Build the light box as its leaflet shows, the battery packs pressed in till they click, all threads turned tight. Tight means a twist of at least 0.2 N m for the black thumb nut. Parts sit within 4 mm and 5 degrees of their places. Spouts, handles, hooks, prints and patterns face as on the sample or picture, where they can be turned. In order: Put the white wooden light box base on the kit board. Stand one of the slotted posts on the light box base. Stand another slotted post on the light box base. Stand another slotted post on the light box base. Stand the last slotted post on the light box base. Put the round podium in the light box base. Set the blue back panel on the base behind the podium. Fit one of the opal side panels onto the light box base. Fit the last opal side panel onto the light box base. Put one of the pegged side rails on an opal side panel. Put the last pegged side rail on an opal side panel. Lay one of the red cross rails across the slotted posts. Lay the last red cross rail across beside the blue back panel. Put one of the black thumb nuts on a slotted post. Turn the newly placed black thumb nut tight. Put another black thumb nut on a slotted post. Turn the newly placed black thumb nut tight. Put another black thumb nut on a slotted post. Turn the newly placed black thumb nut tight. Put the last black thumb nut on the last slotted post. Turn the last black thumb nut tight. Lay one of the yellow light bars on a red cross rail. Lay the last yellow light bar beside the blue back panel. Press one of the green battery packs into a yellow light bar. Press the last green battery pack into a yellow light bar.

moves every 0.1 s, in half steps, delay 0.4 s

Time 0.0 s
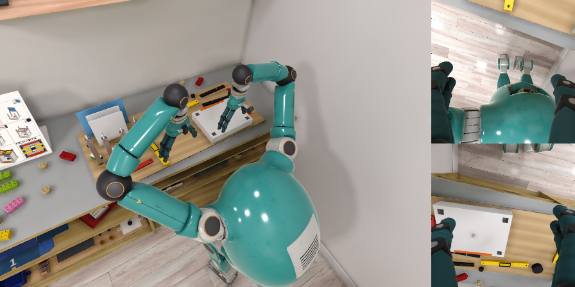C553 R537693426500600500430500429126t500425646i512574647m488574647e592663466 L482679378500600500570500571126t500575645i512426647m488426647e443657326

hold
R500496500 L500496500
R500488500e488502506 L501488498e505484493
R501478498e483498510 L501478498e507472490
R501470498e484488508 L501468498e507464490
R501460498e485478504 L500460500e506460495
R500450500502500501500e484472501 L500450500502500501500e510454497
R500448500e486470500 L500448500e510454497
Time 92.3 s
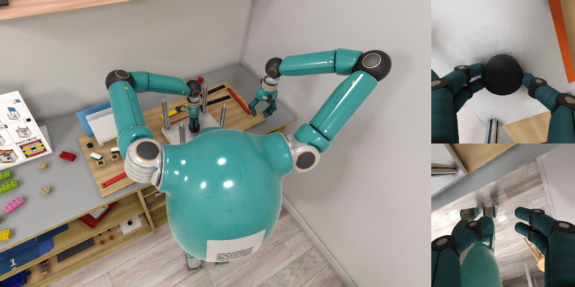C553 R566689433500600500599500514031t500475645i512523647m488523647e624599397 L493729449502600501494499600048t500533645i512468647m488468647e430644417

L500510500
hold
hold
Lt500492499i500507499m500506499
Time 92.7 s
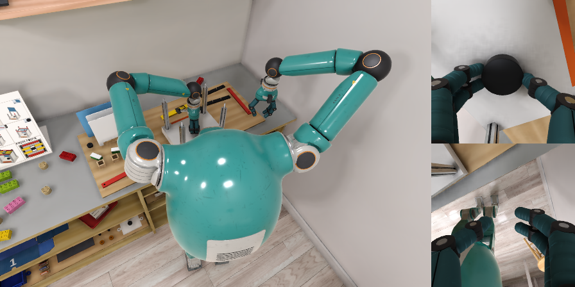C553 R566689433500600500599500514031t500475645i512523647m488523647e624599397 L493732449502600501494499600048t500533645i512468647m488468647e430646417

L500502500t500499500i500501500m500501500
Lt500501500i500499500m500499500
Lt500502500i500497500m500497500
Lt500503500i500496500m500496500
Lt500504500i500496500m500496500
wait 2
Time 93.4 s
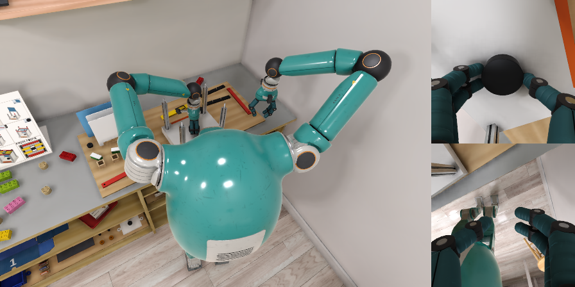C553 R566689433500600500599500514031t500475645i512523647m488523647e624599397 L493732449502600501494499600051t500534646i512466647m488467647e430647417

L500482500
L500462500e497472495
L500440502e493458492
L498426500e492454490
L500406500e491448486
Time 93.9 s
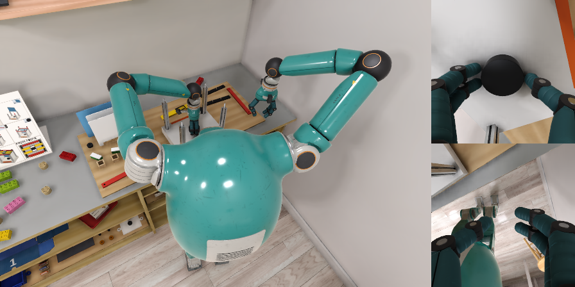C553 R566689433500600500599500514031t500475645i512523647m488523647e624599397 L493733449502600501494499600058t500538646i512463647m488463647e430647417

L500390500e494440482
L500384502
L500388500
L500392502
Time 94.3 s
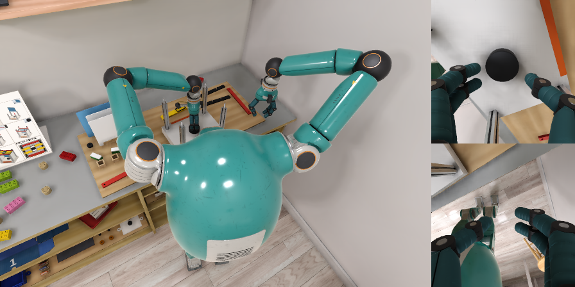C553 R566689433500600500599500514031t500475645i512523647m488523647e624599397 L493721449502600501494499600059t500538646i512462647m488463647e429639416

L500400502
L500416502
L500432500
L500452500
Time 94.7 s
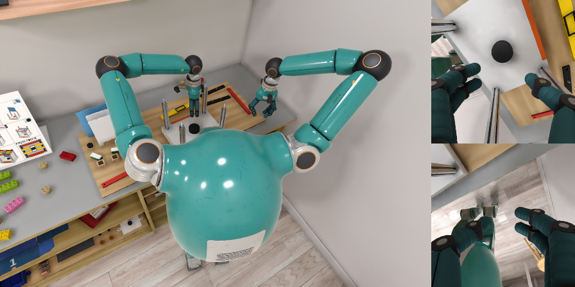C553 R566689433500600500599500514031t500475645i512523647m488523647e624599396 L493697448502600501494499600059t500538646i512462647m488463647e428627412

L500470500
L500486500
hold
hold
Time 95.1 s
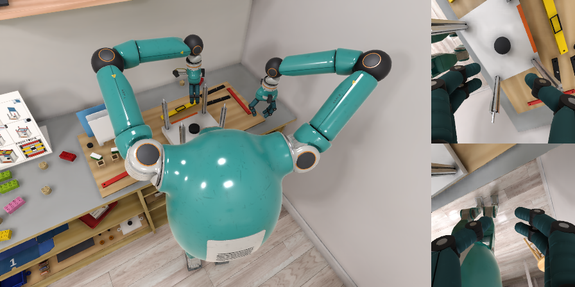C553 R566689433500600500599500514031t500475645i512523647m488523647e624599396 L493678448503600501494499600059t500538646i512462647m488463647e428619409

hold
hold
L500500502
L499500504
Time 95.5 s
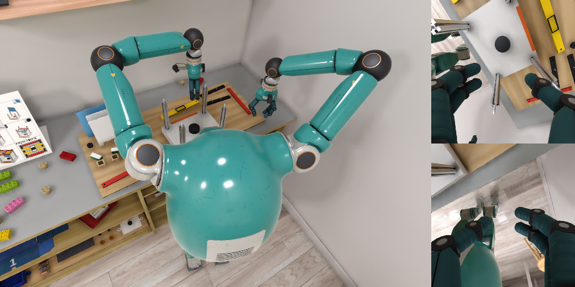C553 R566689433500600500599500514031t500475645i512523647m488523647e624599396 L493674448502600501494500600059t500538646i512462647m488463647e429617408

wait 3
L477494501500508500500t500491500i500509500m500508500
L454488502502518500500t500488500i500512500m500512500
L430488501504534501500t500488500i500512500m500512500
L414492502503550503500t500488500i500513500m500512500
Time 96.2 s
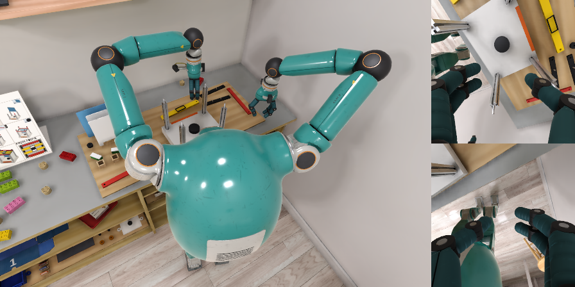C553 R566689433500600500599500514031t500475645i512523647m488523647e624599396 L493674449502600500494500600059t500538646i512462647m488463647e429617408

L402498501503560503500t500488500i500513500m500513500e439512462
L400502501503564505500t500496499i500504499m500503499e438514458
L400506501503566505500t500483493i500514495m500514495e442518457
L400508501501566504500t500497499i500503499m500503499e448520458
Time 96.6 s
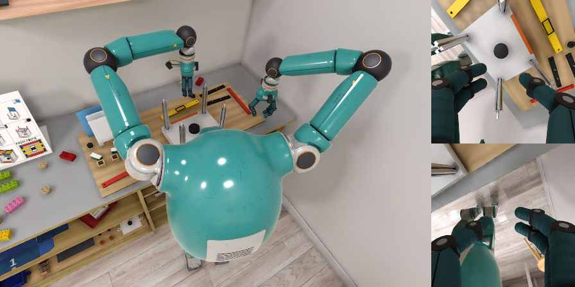C553 R566689433500600500599500514031t500475645i512523647m488523647e624599396 L484672449502600502508498600039t500529646i512472647m488472647e422618405

L399510503503566505500t500484494i500513496m500513496
L401516503503566505500t500504503i500498502m500498502
L403516502503566507500t500495499i500504499m500504499
L403516502501566506500t500485493i500513495m500513495
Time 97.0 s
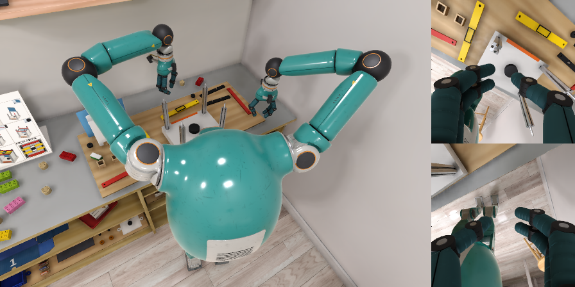C553 R566689433500600500599500514031t500475645i512523647m488523647e624599397 L463673449500600503551497586018t500518644i512483646m488482646e409621396

L403518502501566506500t500499500i500501500m500501500
L403520502503566507500t500509504i500494503m500495503
L405522502503566507500
L408524500501566506500e479510465
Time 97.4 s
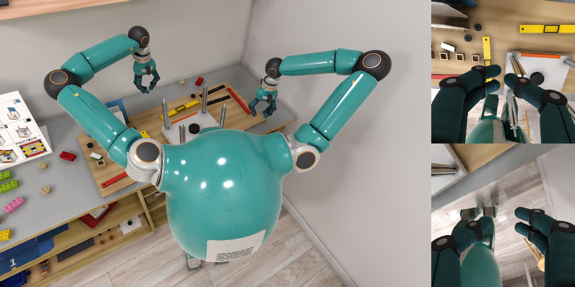C553 R566689433500600500599500514031t500475645i512523647m488523647e624599397 L444675450499600505582498557004t500510642i512489645m488489644e399626387

L410526501500566508500
L412528501500566508500
L414530502500568508500
L416532502500566508500
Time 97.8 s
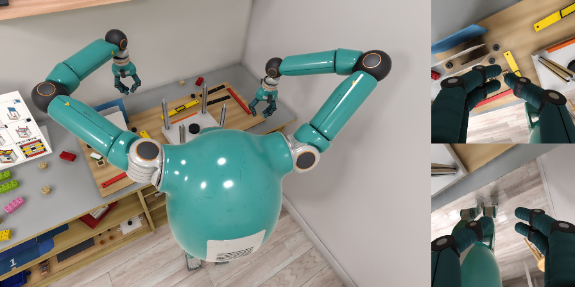C553 R566689433500600500599500514031t500475645i512523647m488523647e624599396 L423679450497600507599502513003t500510643i512490645m488490645e393630378

L422534501500564510500
L432536502500560508500
L449534501498552508500
L463530502499540506500
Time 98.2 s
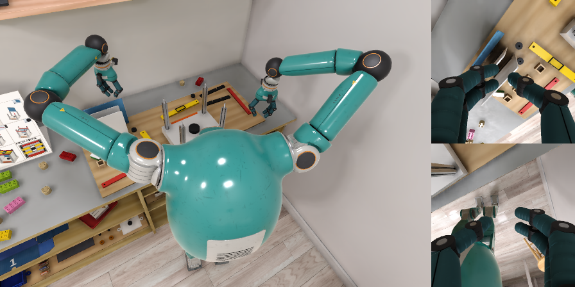C553 R566689433500600500599500514031t500475645i512523647m488523647e624599396 L404685450496600508594507465011t500515645i512486647m488487646e389633372

L477528501499526504500
L487526501500514502500
L496514501
L500504500
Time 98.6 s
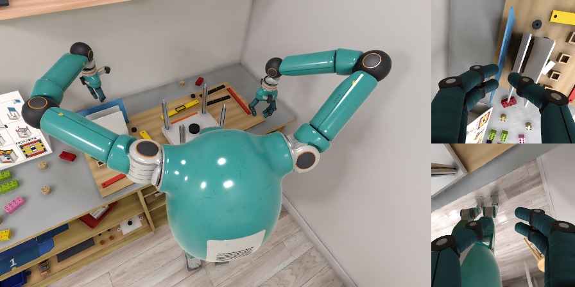C553 R566689433500600500599500514031t500475645i512523647m488523647e624599396 L387693450494599510565511425012t500515645i512486647m488487646e387637370

hold
hold
L497516503
L496530507498502498500
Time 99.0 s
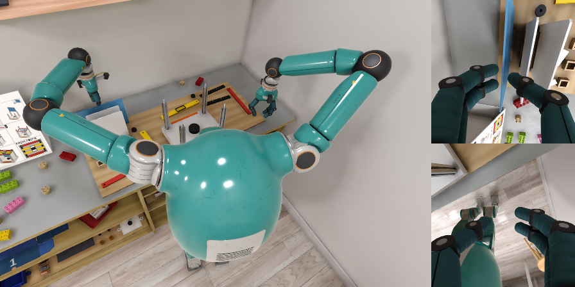C553 R566689433500600500599500514031t500475645i512523647m488523647e624599397 L384698451494599510555512417012t500515645i512486647m488487646e387639370

L499536506497502497500
L499532504
L500528502
L500524500
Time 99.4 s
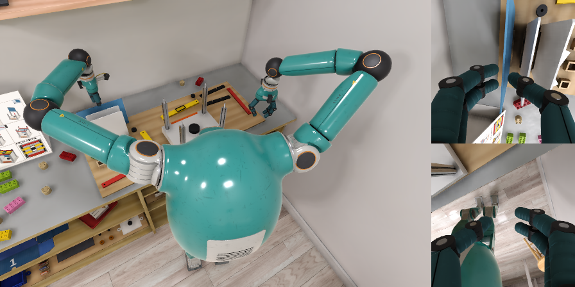C553 R566689433500600500599500514031t500475645i512523647m488523647e624599396 L383700451494599510555512417012t500515645i512486647m488487646e387639370

L500514500e502498502
hold
hold
hold
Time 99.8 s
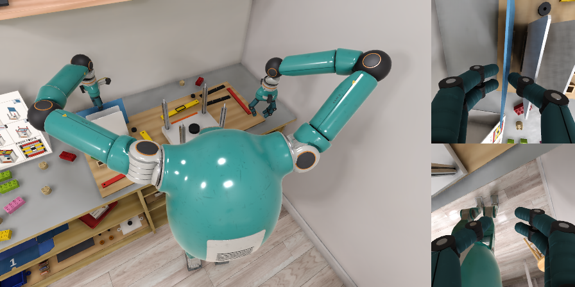C553 R566689433500600500599500514031t500475645i512523647m488523647e624599397 L383706452495599509554510417012t500515645i512486647m488487646e387642372

hold
hold
L500500498
hold
hold
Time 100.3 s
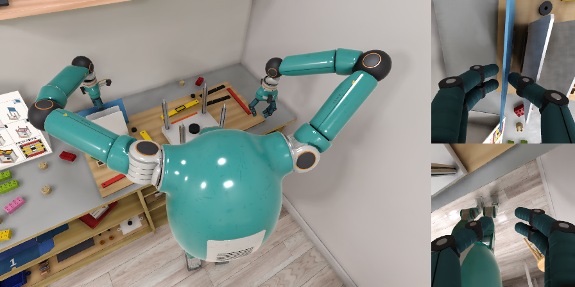C553 R566689433500600500599500514031t500475645i512523647m488523647e624599396 L383708452495599509554510417012t500515645i512486647m488487646e387642373

hold
Lt500495500i500505500m500505500
hold
Li500505500
Lt500495500i500505500m500505500
Lt500495500i500505500m500505500
Lt500499500i500502500m500502500
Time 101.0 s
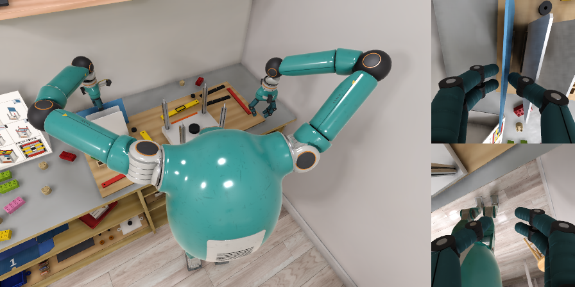C553 R566689433500600500599500514031t500475645i512523647m488523647e624599396 L383708452495599509554510417011t500515645i512486647m488487646e387642372

Lt500493496i500506497m500506497
L500500500t500485492i500511494m500511494
Lt500480488i500515492m500515492
hold
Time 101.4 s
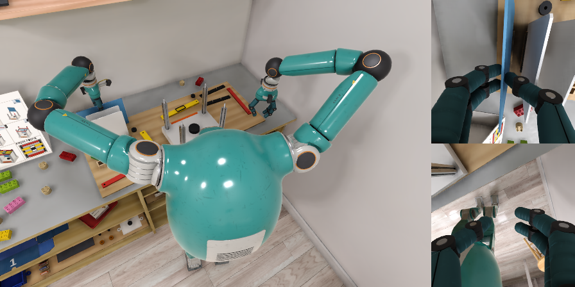C553 R566689433500600500599500514031t500475645i512523647m488523647e624599396 L383708452495599509554510417000t500509646i512492647m488492647e387642372

Lt500480490i500515493m500515493
Lt500481490
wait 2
L500476500
L502452500
L518430512
L538418523500500502500
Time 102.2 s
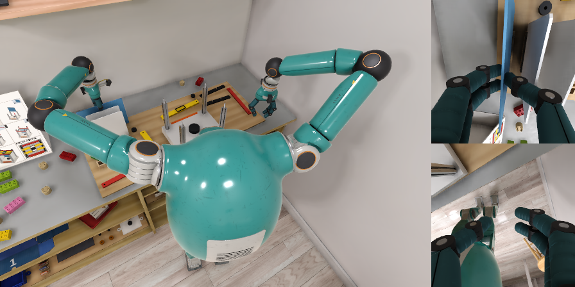C553 R566689433500600500599500514031t500475645i512523647m488523647e624599396 L383708452495599509554510417000t500508645i512493646m488493646e387642372

L563410528504502509500
L583408524508502518500
L595410516513502525500
L603414508514504530500
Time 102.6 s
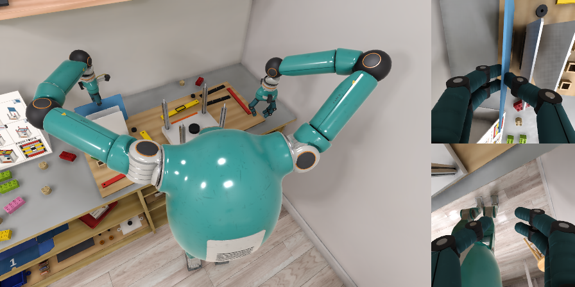C553 R566689433500600500599500514031t500475645i512523647m488523647e624599396 L385699452495599509554510417000t500508645i512493646m488493646e388639373

L606422501517504534500e529456529
L610428495519504537500e537454537
L612432492517504536500e547456547
L615434488515504534500e561446550
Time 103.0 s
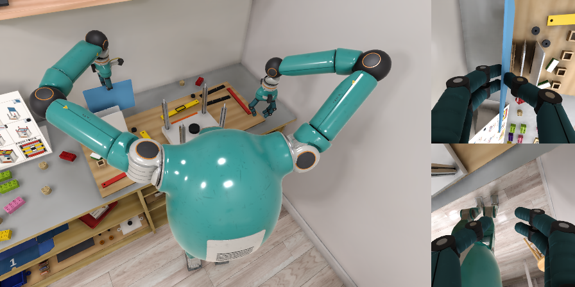C553 R566689433500600500599500514031t500475645i512523647m488523647e624599396 L401680458483597515552521417000t500508645i512493646m488493646e392632377

L618442483513502527500e577424543
L617446480510502519500e590404528
L618450476e595404516
L616454474498498498500e594416508
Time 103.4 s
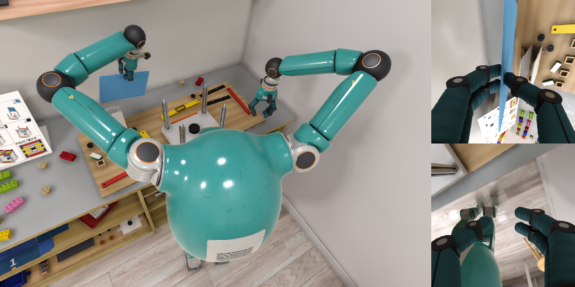C553 R566689433500600500599500514031t500475645i512523647m488523647e624599397 L423663457459587528540545420000t500508645i512493646m488493646e399622385

L617458472493496484500e582442510
L617460468487496473500e563464510
L618472464482496461500m500516492
L617474462479494455500
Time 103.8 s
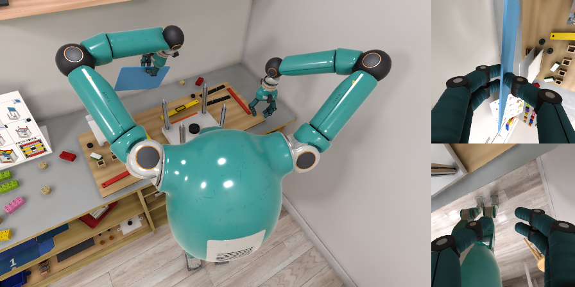C553 R566689433500600500599500514031t500475645i512523647m488523647e624599396 L448651453447577535531556423000t500508645i512493646m488493646e417604391

L611484459480494453500
L604494455481494457500
L587502457484496468500e518502510
L570508462490498479500e519498506
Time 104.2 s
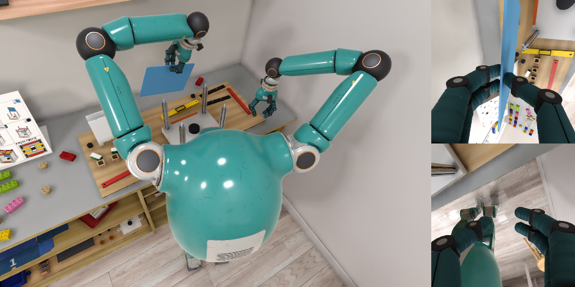C553 R566689433500600500599500514031t500475645i512523647m488523647e624599397 L474644446461588526542543420000t500508645i512493646m488493646e432595394

L547508471494498489500e516496503
L529510480497500495500
L512506490
L505500497
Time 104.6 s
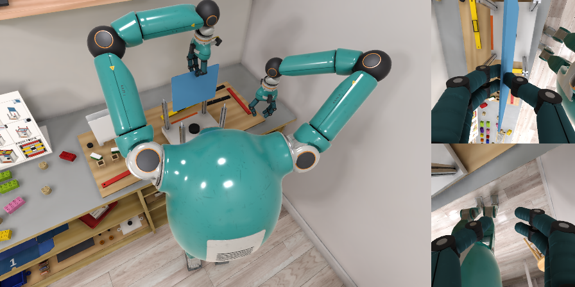C553 R566689433500600500599500514031t500475645i512523647m488523647e624599396 L497642437488599513554517418000t500508645i512493646m488493646e437596397

hold
hold
hold
hold
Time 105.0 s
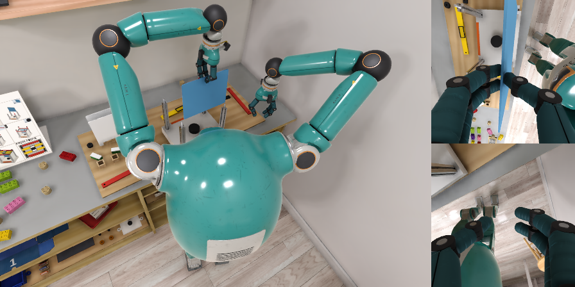C553 R566689433500600500599500514031t500475645i512523647m488523647e624599397 L504644432493599510555512418000t500508645i512493646m488493646e440595398

L499498504
hold
hold
hold
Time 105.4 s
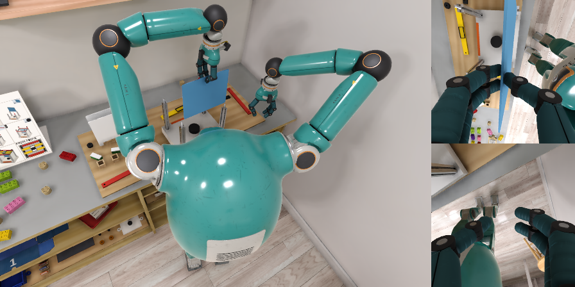C553 R566689433500600500599500514031t500475645i512523647m488523647e624599397 L504644432493599510555512418000t500508645i512493646m488493646e440595398

L498502498
L497504495
L495508495502500500500
L497512495
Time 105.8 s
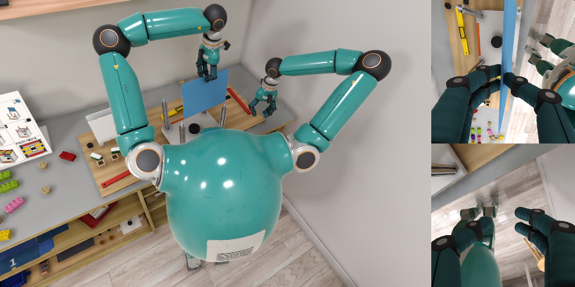C553 R566689433500600500599500514031t500475645i512523647m488523647e624599397 L504644433493599510555512418000t500508645i512493646m488493646e440595398

L499520494502498500500
L501526494502498502500
L503526495502500502500
L503522497
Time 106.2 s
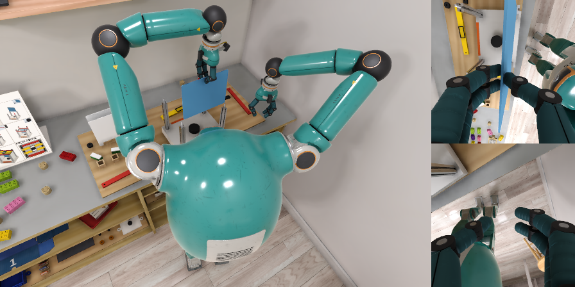C553 R566689433500600500599500514031t500475645i512523647m488523647e624599397 L504645432493599511555513418000t500508645i512493646m488493646e439596398

L501516496
L500512498502500500500
hold
L500500500500500500500
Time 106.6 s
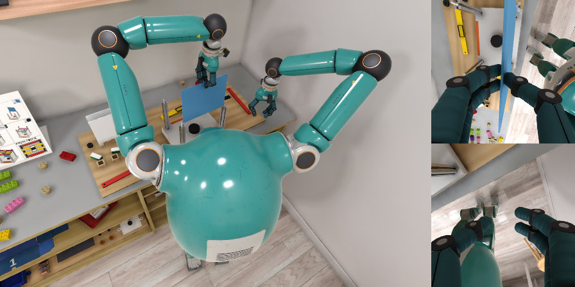C553 R566689433500600500599500514031t500475645i512523647m488523647e624599397 L504650431492599512556515418000t500508645i512493646m488493646e439596398

hold
hold
L500500498
L502502498502500500500
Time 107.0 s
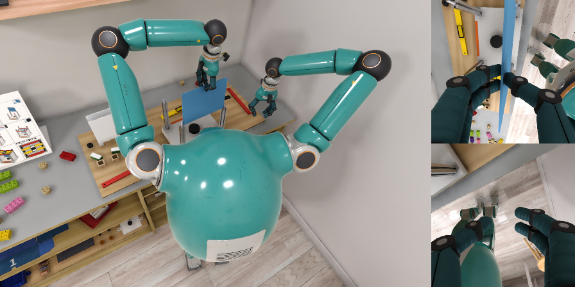C553 R566689433500600500599500514031t500475645i512523647m488523647e624599397 L504653430492599513556516418000t500508645i512493646m488493646e438597399

hold
L500502498502500502500
L500504498
L500506500
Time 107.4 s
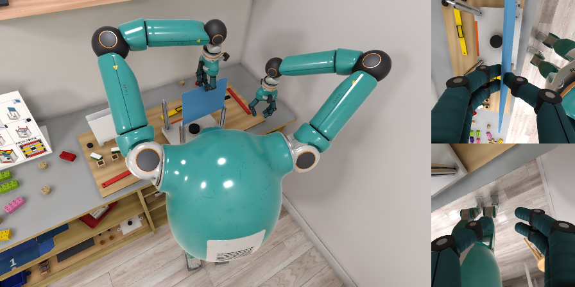C553 R566689433500600500599500514031t500475645i512523647m488523647e624599397 L504653430492599513556515418000t500508645i512493646m488493646e438597399

L500510500
L500512500
hold
hold
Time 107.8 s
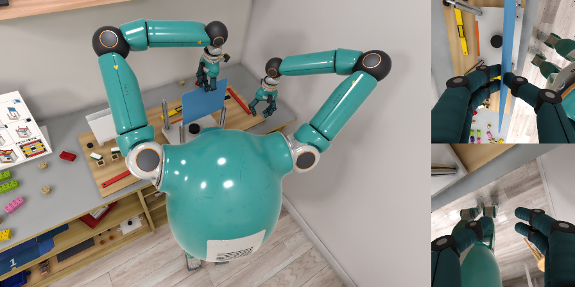C553 R566689433500600500599500514031t500475645i512523647m488523647e624599397 L504653430491599514555517419000t500508645i512493646m488493646e439597399

hold
L500490500
L500480500
L500476498
